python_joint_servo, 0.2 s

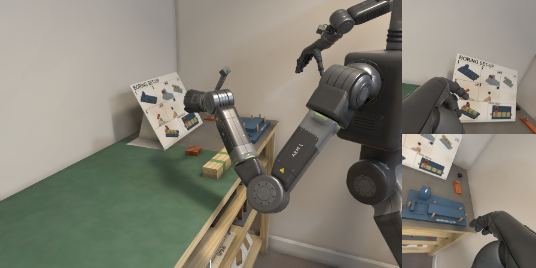R joints -12 145 32 127 101 -47 71, 396 -179 311, 0 0 -100, 100 0 0, 96, tips 15 -12 123, 21 106 124, 4 106 125, -13 107 122, -28 104 102. L joints 10 34 16 123 46 -57 60, 502 306 230, 58 -68 -45, -81 -55 -22, 56, tips 15 2 125, 16 -94 125, 6 -44 75, -10 -40 67, -21 -39 60. Torso joints 319. Base. Camera -404 987 498, 76 -57 -32, -60 -80 0
right.servo_j([-0.209, 2.536, 0.562, 2.216, 1.768, -0.821, 1.240])
right.gripper.move(0.096)
right.move_thumb(0.015, -0.012, 0.123)
right.move_index(0.021, 0.106, 0.124)
right.move_middle(0.004, 0.106, 0.125)
right.move_ring(-0.013, 0.107, 0.122)
right.move_little(-0.028, 0.104, 0.102)
left.servo_j([0.170, 0.591, 0.273, 2.147, 0.811, -0.997, 1.043])
left.gripper.move(0.056)
left.move_thumb(0.015, 0.002, 0.125)
left.move_index(0.016, -0.094, 0.125)
left.move_middle(0.006, -0.044, 0.075)
left.move_ring(-0.010, -0.040, 0.067)
left.move_little(-0.021, -0.039, 0.060)
torso.move(0.319)
base.move(0.000, 0.000, 0.000)

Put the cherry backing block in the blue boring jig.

right.servo_j([-0.209, 2.535, 0.562, 2.216, 1.769, -0.821, 1.239])
left.servo_j([0.314, 0.625, 0.062, 2.038, 0.625, -1.184, 1.093])
left.gripper.move(0.053)
left.move_thumb(0.015, 0.001, 0.125)
left.move_index(0.016, -0.093, 0.125)
left.move_middle(0.006, -0.044, 0.074)
